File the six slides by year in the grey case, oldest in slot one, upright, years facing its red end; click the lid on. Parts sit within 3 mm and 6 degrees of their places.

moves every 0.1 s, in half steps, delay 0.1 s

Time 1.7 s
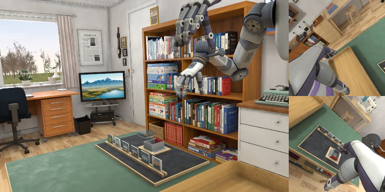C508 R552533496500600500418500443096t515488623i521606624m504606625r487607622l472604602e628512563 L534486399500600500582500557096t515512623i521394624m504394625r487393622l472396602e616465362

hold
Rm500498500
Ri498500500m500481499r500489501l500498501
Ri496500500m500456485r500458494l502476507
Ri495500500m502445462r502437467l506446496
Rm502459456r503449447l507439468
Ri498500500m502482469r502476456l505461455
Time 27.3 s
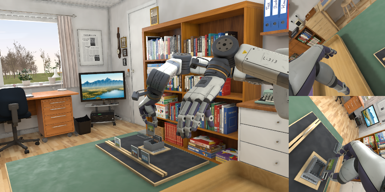C508 R508563489520597516443498582030t515516624i515577625m506544569r490541561l478540555e547500534 L534542399500600500582500557096t515512623i521394624m504394625r487393622l472396602e616521362

R509508496501500498500
hold
hold
hold
R500516500499502497500
R499532502
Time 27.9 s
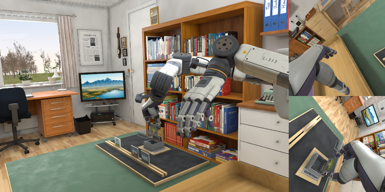C508 R509564488521596516443499582030t515516624i515577625m506544569r490541561l478540555e547501534 L534542399500600500582500557096t515512623i521394624m504394625r487393622l472396602e616521362

R499540502499502497500
R499536502
R500534500
R500534500
R500534500
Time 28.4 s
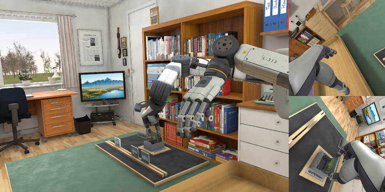C508 R509573489523596515444500583030t515516624i515577625m506544569r490541561l478540555e546504533 L534542399500600500582500557096t515512623i521394624m504394625r487393622l472396602e616521362

R500530500
R500518500
hold
hold
hold
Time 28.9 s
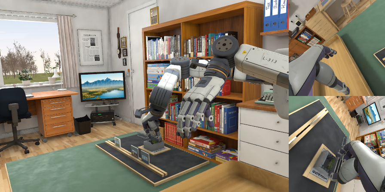C508 R509578488523596515444500583030t515516624i515577625m506544569r490541561l478540555e546506532 L534542399500600500582500557096t515512623i521394624m504394625r487393622l472396602e616521362

Rt501503500i500497500
Rt500501500i500499500
Rt500498500i500502500
Rt500497500i500503500
hold
Rm500500501r500500501l500500501
R500494500m500500503r500500502l500500502
R500476500m500500504
R497464489m500500504r500500502l500500502e500480496
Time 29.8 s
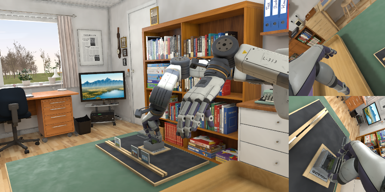C508 R509578489523596515444500583034t515512625i515580625m506544570r490541562l478540556e546506532 L534542399500600500582500557096t515512623i521394624m504394625r487393622l472396602e616521362

R488462459r500500502
R482474430r500500502
R476488408499500502500m500500501l501500501
R473498405r500499501
R472502402
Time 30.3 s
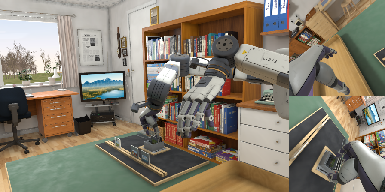C508 R506571477522596515444500583034t515512625i515580625m506544574r490541565l478540558e542502522 L534542399500600500582500557096t515512623i521394624m504394625r487393622l472396602e616521363

R476502404499498502500l500499501e487498401
R477502407
R478504417
R483512440
R490516465
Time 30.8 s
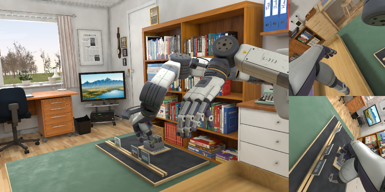C508 R499571452521597515444500583034t515512625i515580625m506544574r490540566l478539560e539504494 L534542398500600500582500557096t515512623i521394624m504394625r487393622l472396602e616521363

hold
hold
hold
R500500500
hold
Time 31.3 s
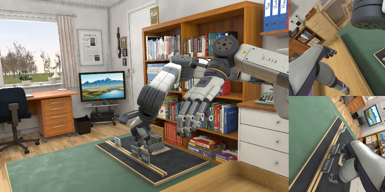C508 R498573449521597515444500583034t515512625i515580625m506544574r490540566l478539560e539505492 L534542399500600500582500557096t515512623i521394624m504394625r487393622l472396602e616521363

R500508500
R500520500
R500528500
R498528499
R498516499
R500508500
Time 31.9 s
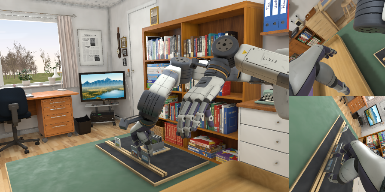C508 R498578449521597515444500583034t515512625i515580625m506544574r490540566l478539560e539507492 L534542399500600500582500557096t515512623i521394624m504394625r487393622l472396602e616521362

hold
hold
hold
Rt500505500i500495500
hold
Rt500505500i500495500
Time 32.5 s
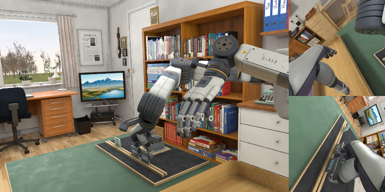C508 R498579449521597515444500583033t515513625i515579625m506544574r490540566l478539560e539508492 L534542399500600500582500557096t515512623i521394624m504394625r487393622l472396602e616521362

Rt500502500i500498500
Rt500504499i501496499m500500498r500501498l501500498
Rm500500497r500500497
R500492500t500505499i500495499m500500497l501500497
R500472500i500496500m500500497r500500497
R503448504
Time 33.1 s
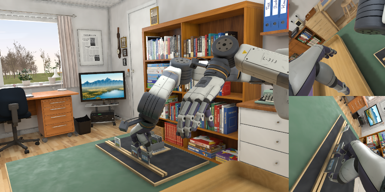C508 R498578449521597515444500583030t515515624i515577625m506544571r490540563l479539557e539508492 L534542399500600500582500557096t515512623i521394624m504394625r487393622l472396602e616521362

R505424516m500500498r500501498l500501499e504448525
R508420539e507434545
R515442571e507448573
R522472595e509474599
R523490607e513490608
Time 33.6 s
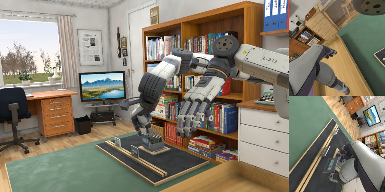C508 R500563456521597514444500583030t515516624i515577625m506544569r490541561l479540556e540497501 L534542398500600500582500557096t515512623i521394624m504394625r487393622l472396602e616521362

R522496604e518496607
R525498603501498498500
R522502592
R516512569
R510516540
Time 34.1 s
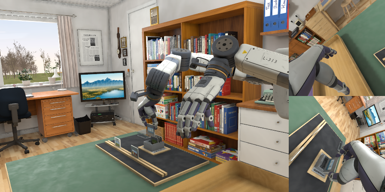C508 R506562483521597515443500582030t515516624i515577625m506544569r490541561l479540556e546497530 L534542399500600500582500557096t515512623i521394624m504394625r487393622l472396602e616521362

R503512515
hold
R500500500
hold
hold
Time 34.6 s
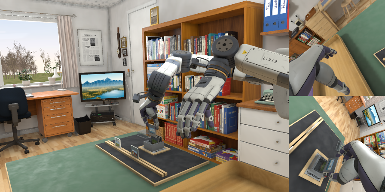C508 R507564487521597515443500582030t515516624i515577625m506544569r490541561l479540556e547498532 L534542398500600500582500557096t515512623i521394624m504394625r487393622l472396602e616521362

R500512500502500501500
R500528500
R500538500502502501500
R500538500
R500534500
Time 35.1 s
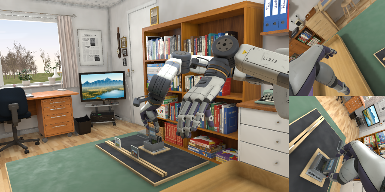C508 R507568487521596516443499582030t515516624i515577625m506544569r490541561l479540556e546500531 L534542399500600500582500557096t515512623i521394624m504394625r487393622l472396602e616521362

R500534500e496506491
R500532500
R500530500
R500522500
hold
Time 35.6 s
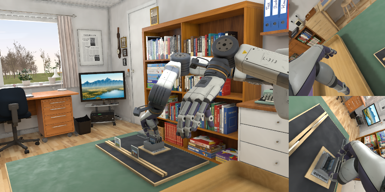C508 R507577487521596516444498583030t515516624i515577625m506544569r490541561l479540556e545502529 L534542399500600500582500557096t515512623i521394624m504394625r487393622l472396602e616521362

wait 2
Rt500502500i500497500
Rt500501500i500499500
Rt500498500i500502500
Rt500497500i500503500
Rt500498500
Rm500500501r500500501l500500501
R497492501m500500503r500500502l500500502
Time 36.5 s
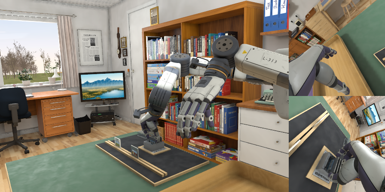C508 R507578487521597516444499583034t515513624i515580625m506544569r490541561l479540556e545502529 L534542399500600500582500557096t515512623i521394624m504394625r487393622l472396602e616521362

R497470501m500500504l500499502
R480456503m500500504r500500502l500499503
R443462507r500500502l500500502
R408482513l500500502
R387496514r500500502e486498455
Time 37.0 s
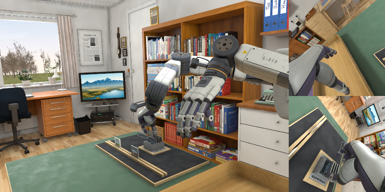C508 R502571488521597516444499583034t515513624i515580625m506543574r490541564l478539559e545501529 L534542399500600500582500557096t515512623i521394624m504394625r487393622l472396602e616521362

R383502517498498499500e481502444
R386502516
R397506516
R422514512
R450518507
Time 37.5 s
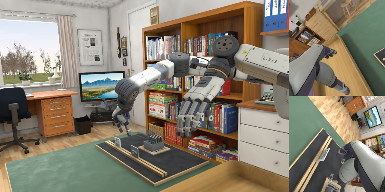C508 R475571492522596515443500582034t515513624i515580625m506544574r490541566l478539560e541502515 L534542399500600500582500557096t515512623i521394624m504394625r487393622l472396602e616521362

R477512503
R493504501
R500500500
hold
hold
